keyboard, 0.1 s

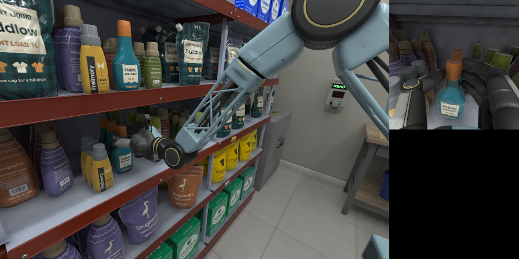R -257 278 652, -83 5 55, 55 0 83, 31, tips 0 -29 175, 30 25 177, 0 25 177, -30 28 178. Base. Camera 444, 2 35 94, 100 -6 0

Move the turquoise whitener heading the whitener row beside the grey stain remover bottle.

> r2 x15
